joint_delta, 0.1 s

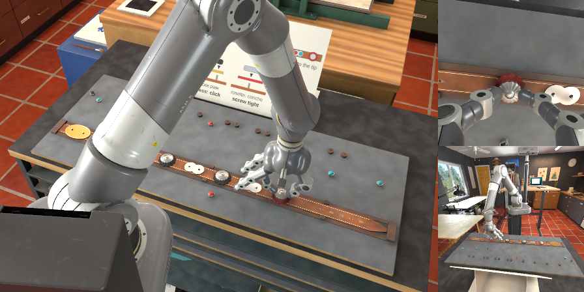R joints 49 35 1 118 -9 31 -131, 373 -349 48, 0 0 -100, 24 97 0, 21, tips 0 -25 175, 30 112 167, 0 20 177, -30 112 167. Torso joints 829. Base. Camera -344 -231 958, 69 5 -73, 7 -100 1

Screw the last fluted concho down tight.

R443505435495583505711485t500503499i500492504m500496499r500494504 B500500500
